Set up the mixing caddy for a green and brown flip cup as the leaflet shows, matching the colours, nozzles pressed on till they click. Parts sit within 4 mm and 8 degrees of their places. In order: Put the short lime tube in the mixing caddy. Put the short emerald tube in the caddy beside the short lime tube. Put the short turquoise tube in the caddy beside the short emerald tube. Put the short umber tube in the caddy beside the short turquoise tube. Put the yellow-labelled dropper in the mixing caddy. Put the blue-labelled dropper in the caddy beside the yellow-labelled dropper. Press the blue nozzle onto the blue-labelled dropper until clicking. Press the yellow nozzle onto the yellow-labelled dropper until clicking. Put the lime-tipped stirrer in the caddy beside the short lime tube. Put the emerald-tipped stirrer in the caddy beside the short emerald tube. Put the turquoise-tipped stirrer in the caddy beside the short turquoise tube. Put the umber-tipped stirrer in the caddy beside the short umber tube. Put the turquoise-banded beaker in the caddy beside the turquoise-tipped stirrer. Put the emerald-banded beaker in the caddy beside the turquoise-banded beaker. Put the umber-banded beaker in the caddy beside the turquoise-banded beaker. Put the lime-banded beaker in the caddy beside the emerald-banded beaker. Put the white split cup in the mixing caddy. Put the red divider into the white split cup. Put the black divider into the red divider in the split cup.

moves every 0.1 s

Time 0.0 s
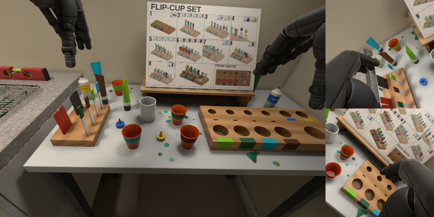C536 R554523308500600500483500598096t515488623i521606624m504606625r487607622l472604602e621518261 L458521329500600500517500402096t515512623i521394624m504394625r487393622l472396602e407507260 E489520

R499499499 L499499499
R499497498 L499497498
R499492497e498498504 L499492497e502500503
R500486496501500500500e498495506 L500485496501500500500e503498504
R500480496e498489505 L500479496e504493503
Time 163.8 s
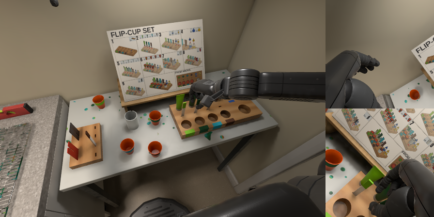C551 R530607347493599509445489583008t515530624i516563625m507544574r490540566l478539560e621544295 L435523364500600500529500404096t515512623i521394624m504394625r487393622l472396602e410523288 E483550

R442499478499480500500
R441498482500481499500
R439498484499481500500
R439498485499481500500e454488539
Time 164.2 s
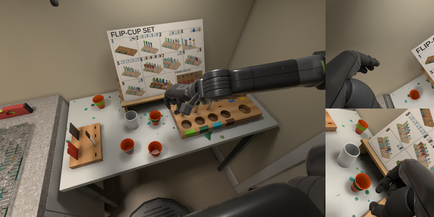C551 R507607340492600506425490566008t515530624i516563625m507544574r490540566l478539560e607539311 L435523364500600500529500404096t515512623i521394624m504394625r487393622l472396602e410523288 E483550

R440498485500480500500e451487535
R440498485500480500500e446487532
R440498485500481500500
R440498485500481500500
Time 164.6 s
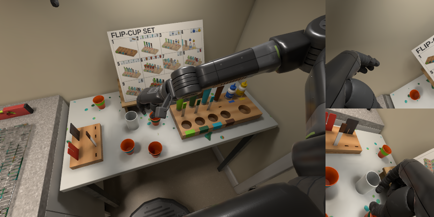C551 R484607334491600503410491544008t515530624i516563625m507544574r490540566l478539560e587535324 L435523364500600500529500404096t515512623i521394624m504394625r487393622l472396602e410523288 E483550

R440498485500481500500
R440498485500481500500e439488514
R440498485500480500500e437486509
R440498485500480499500
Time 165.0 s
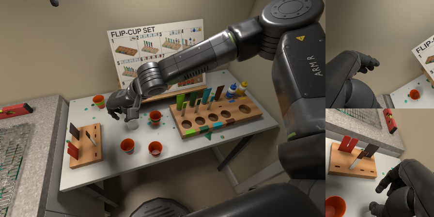C551 R461606329492600500402492518008t515530624i516563625m507544574r490540566l478539560e563530330 L436523364500600500529500404096t515512623i521394624m504394625r487393622l472396602e410522287 E483550

R440497486500481500500
R440497486501481500500
R443499486500482500500
R447500486500482500500
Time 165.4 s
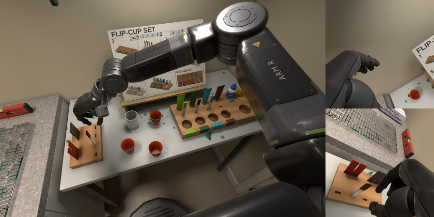C551 R438606323494600498400494493008t515530624i516563625m507544574r490540566l478539560e541533330 L436522364500600500529500404096t515512623i521394624m504394625r487393622l472396602e410522288 E483550

R463506490500486500500
R479511494501490501500
R493510498501495501500
hold
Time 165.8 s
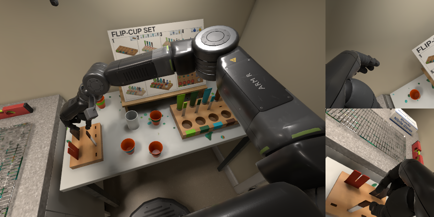C551 R430610321494600498402493481008t515530624i516563625m507544574r490540566l478539560e532544330 L436523364500600500529500404096t515512623i521394624m504394625r487393622l472396602e411522287 E483550

hold
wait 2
R501499499
hold
R503499499
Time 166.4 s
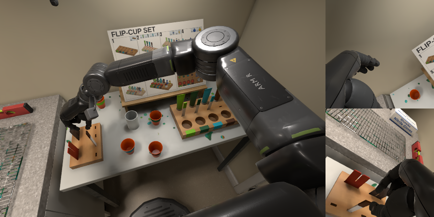C551 R430610322493600498402493481008t515530624i516563625m507544574r490540566l478539560e532544330 L436523364500600500529500404096t515512623i521394624m504394625r487393622l472396602e410522288 E483550

Re500497500
hold
hold
hold
